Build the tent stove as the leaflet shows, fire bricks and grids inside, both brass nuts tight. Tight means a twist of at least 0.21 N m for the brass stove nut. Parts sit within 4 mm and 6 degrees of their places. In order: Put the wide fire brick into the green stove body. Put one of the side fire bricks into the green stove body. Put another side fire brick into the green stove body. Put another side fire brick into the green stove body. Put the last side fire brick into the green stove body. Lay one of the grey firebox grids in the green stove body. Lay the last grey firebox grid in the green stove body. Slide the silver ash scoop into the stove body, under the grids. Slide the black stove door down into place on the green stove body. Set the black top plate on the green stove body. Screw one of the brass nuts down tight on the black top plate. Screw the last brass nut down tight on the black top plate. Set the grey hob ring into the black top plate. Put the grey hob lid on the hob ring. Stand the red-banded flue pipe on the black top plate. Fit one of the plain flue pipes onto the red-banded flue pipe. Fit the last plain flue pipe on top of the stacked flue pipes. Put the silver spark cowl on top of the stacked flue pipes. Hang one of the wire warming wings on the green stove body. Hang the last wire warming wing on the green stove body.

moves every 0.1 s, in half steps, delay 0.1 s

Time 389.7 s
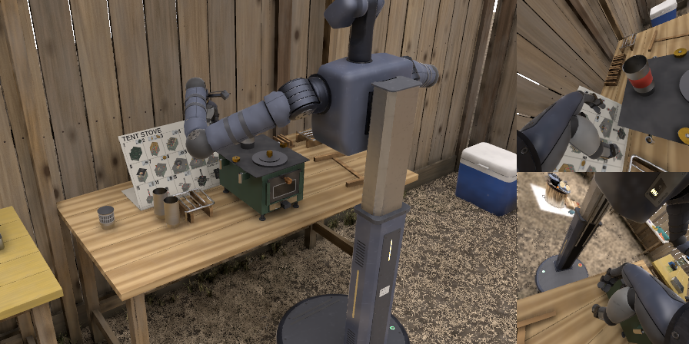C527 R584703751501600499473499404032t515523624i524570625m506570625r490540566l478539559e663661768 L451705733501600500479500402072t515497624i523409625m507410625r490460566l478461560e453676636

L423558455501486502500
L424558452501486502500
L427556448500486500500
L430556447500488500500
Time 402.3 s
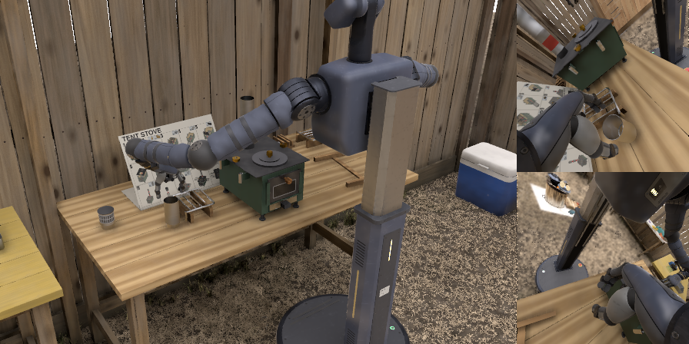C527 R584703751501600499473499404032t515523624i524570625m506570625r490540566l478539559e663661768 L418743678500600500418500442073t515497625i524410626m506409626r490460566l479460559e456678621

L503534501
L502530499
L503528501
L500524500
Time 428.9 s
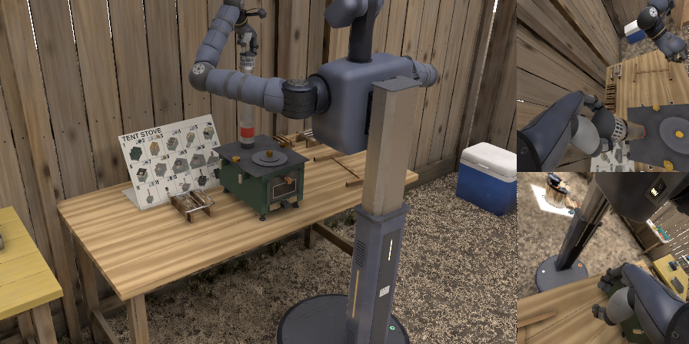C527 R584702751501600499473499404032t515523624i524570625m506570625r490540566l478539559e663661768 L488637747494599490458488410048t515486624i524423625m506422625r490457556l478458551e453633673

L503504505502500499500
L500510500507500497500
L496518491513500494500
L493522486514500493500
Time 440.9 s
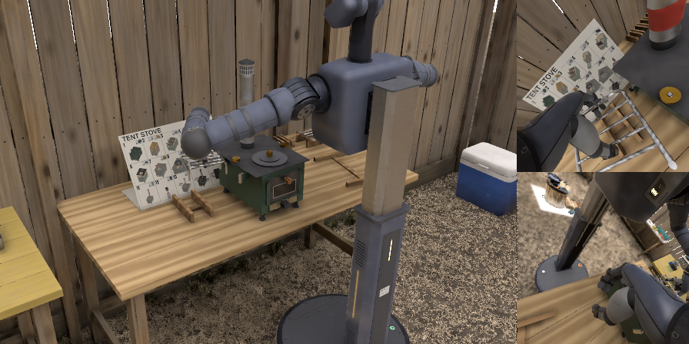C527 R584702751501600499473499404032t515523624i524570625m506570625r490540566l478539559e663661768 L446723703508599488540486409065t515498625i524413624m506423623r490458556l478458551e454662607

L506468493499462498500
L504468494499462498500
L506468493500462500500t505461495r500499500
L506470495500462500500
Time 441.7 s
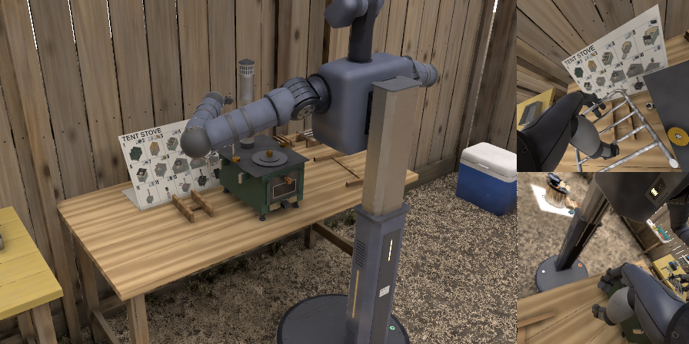C527 R584702751501600499473499404032t515523624i524570625m506570625r490540566l478539559e663661768 L448711701515599495583485446065t516498624i524413624m506423623r490457556l478458551e453662608

L506492493500464500500
L505496496500478500500t502461495m500507499
hold
hold
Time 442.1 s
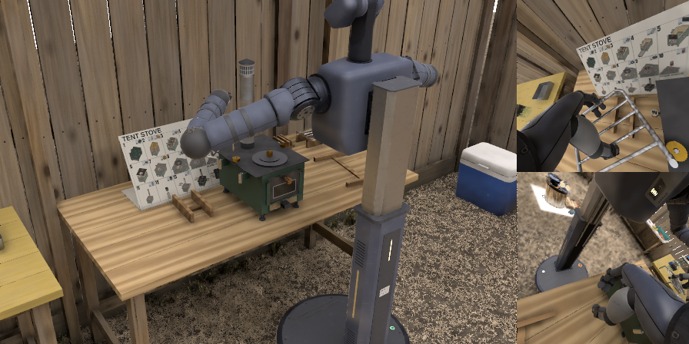C527 R584702751501600499473499404032t515523624i524570625m506570625r490540566l478539559e663661768 L449710700515599498592485465065t516498624i524413624m506423623r490457556l478458551e453664611

L500498500499500498500
hold
hold
L503498496500484500500
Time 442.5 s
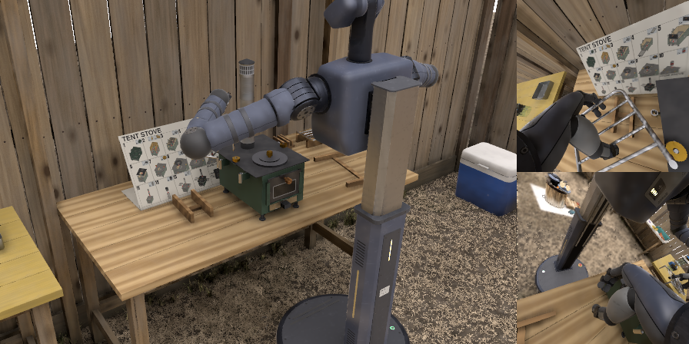C527 R584702751501600499473499404032t515523624i524570625m506570625r490540566l478539559e663661768 L449710700516599498592484465065t516498624i524413624m506423623r490457556l478458551e453664611

L506496493500468500500
L508496494500462500500
L506496495500462500500
L506498495500462500500
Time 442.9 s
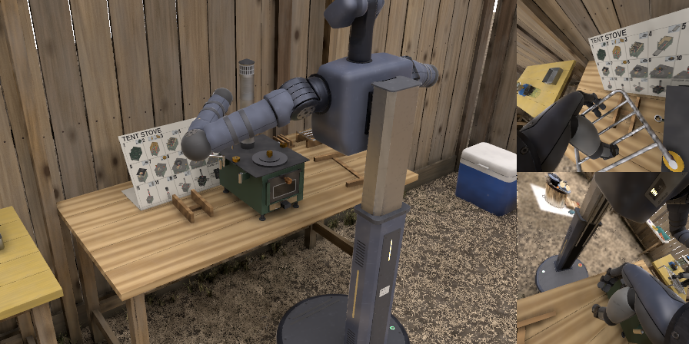C527 R584702751501600499473499404032t515523624i524570625m506570625r490540566l478539559e663661768 L450709699516599502598484486065t515498624i524413624m506423623r490457556l478458551e453667614

L506500493500462500500
L507504492499462498500
L507506492499460498500e498508523
L507506492500460500500e493494519
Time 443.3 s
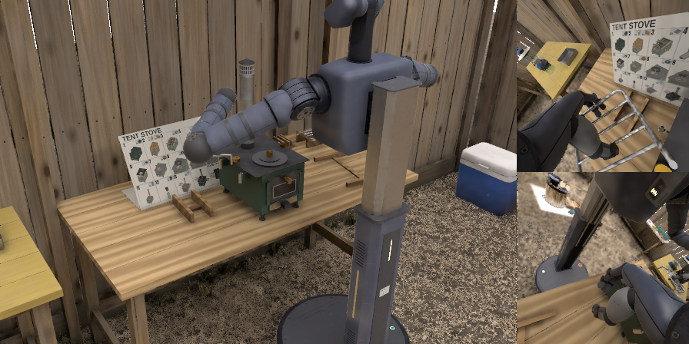C527 R584702751501600499473499404032t515523624i524570625m506570625r490540566l478539559e663661768 L452710697515599507598484515065t515498624i524413624m506423623r490457556l478458551e454672619

L508506494500462500500e490488516
L508508494502462499500e491488518
L506510493502462499500e491486518
L506520493500466500500e494490516
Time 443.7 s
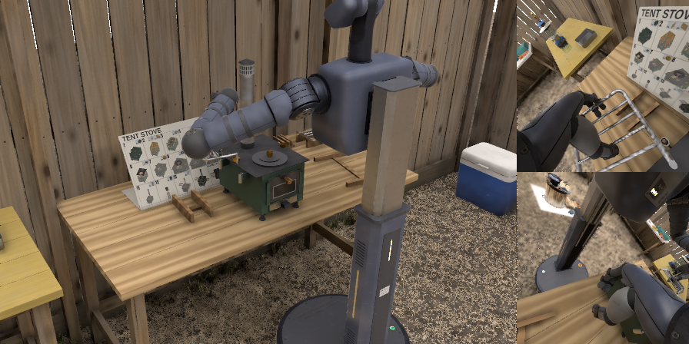C527 R584703751501600499473499404032t515523624i524570625m506570625r490540566l478539559e663661768 L453712696512599512589484542065t515498624i524413624m506423623r490457556l478458551e452670623

L506530495500470500500e497496512
L505536497500480500500e498500505
L502536499e501504502
L502524499499498498500e502504499
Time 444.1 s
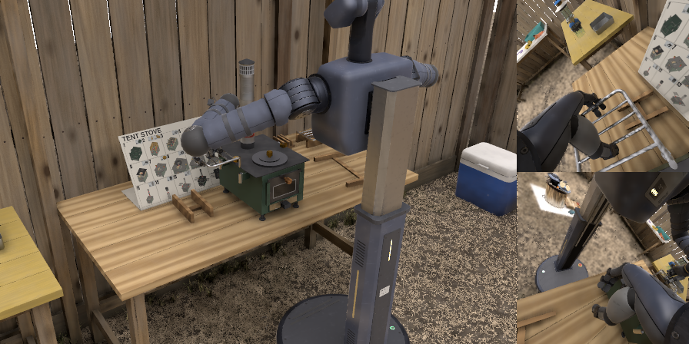C527 R584702751501600499473499404032t515523624i524570625m506570625r490540566l478539559e663661768 L454719695510599514580484558065t515498624i524413624m506423623r490457556l478458551e451669626

Lt502462496
hold
hold
L500502500498502501500
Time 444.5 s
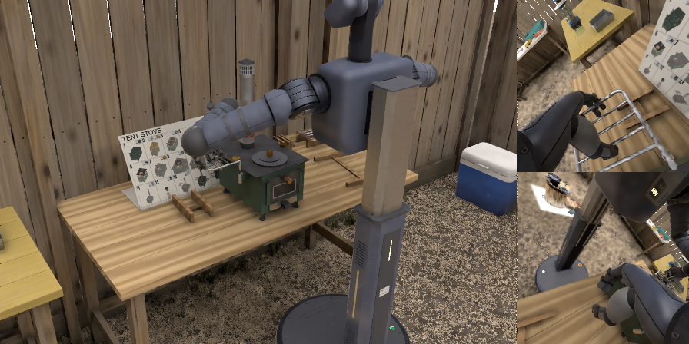C527 R584702751501600499473499404032t515523624i524570625m506570625r490540566l478539559e663660768 L454721695510599514579484559065t515498624i524413624m506423623r490457556l478458551e451669626

L500508500496504500500
L501514502
L500516500
L500524500
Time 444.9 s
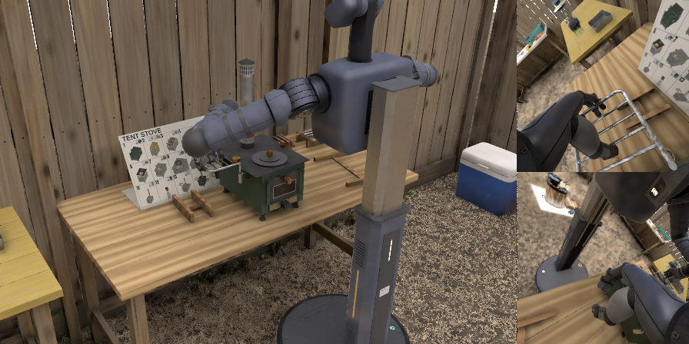C527 R584702751501600499473499404032t515523624i524570625m506570625r490540566l478539559e663660768 L454724695511599511580485558065t514498624i524413624m506423623r490457556l478458551e452670627

L500530500
L502534499
L501534497
L499520498
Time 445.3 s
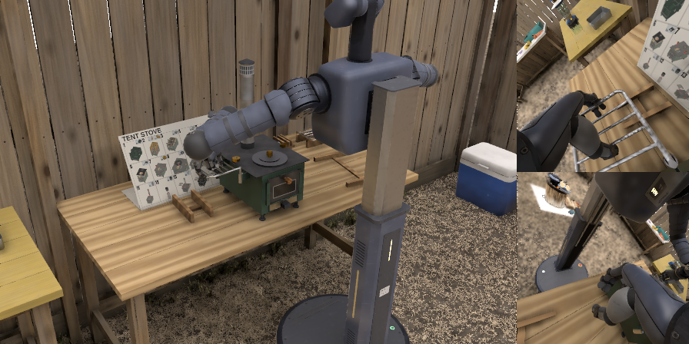C527 R584702751501600499473499404032t515523624i524570625m506570625r490540566l478539559e663660768 L454731695511599511580485558065t515498624i524413624m506423623r490457556l478458551e453673627

L499506498
hold
hold
Lt502471498i499518500m500505500
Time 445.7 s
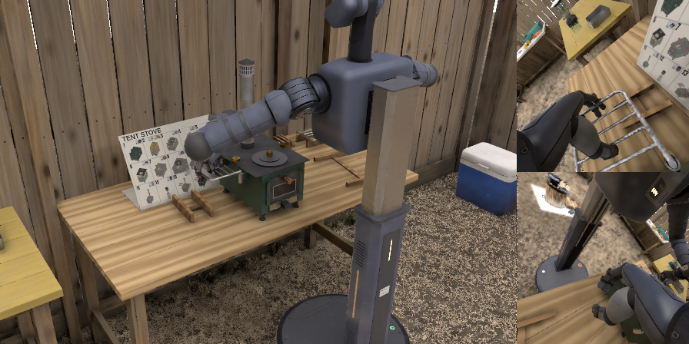C527 R584702751501600499473499404032t515523624i524570625m506570625r490540566l478539559e663660768 L454733695511599511580485558065t515498624i524413624m506423623r490457556l478458551e453674627

Lt501490500i500506500m500502500
Lt500501500i500499500m500499500
Lt500501500i500498500m500498500
Lt500502500i500497500m500497499
Lt500502500i500497500m500496500
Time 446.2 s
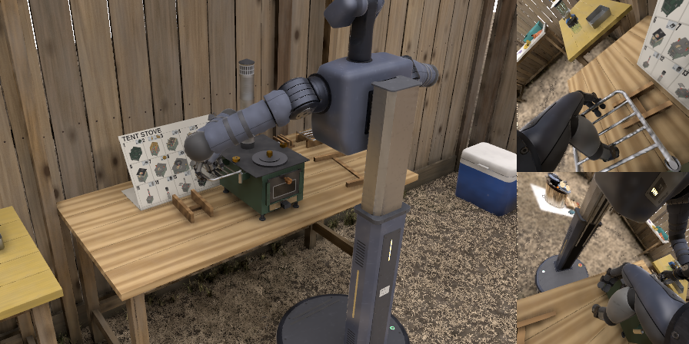C527 R584702751501600499473499404032t515523624i524570625m506570625r490540566l478539559e663660768 L454733695510599511580485558070t515501624i524410624m506422624r490457556l478458551e453674627

Lt500508500i499490500m500480501r500502503l501502502
Lt500508500i499490501m500478501r500502506l500501503
Lt500504500i500495501m500482500r500501504l501502506
Lt500501500i500501501m500496500r500500503l500501503
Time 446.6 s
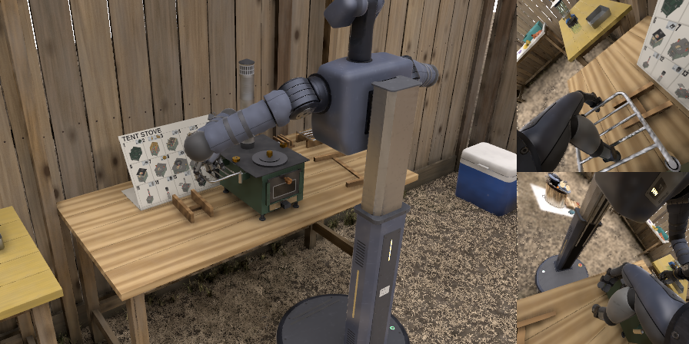C527 R584702751501600499473499404032t515523624i524570625m506570625r490540566l478539559e663660768 L454732695511599512580485558090t515507624i523400625m507404625r490459559l478459553e453673627

Lm500503500r500500502l501502503
Lm500504501r500500502l501501503
L501494502i500501500r500500502
L500476500r500500502
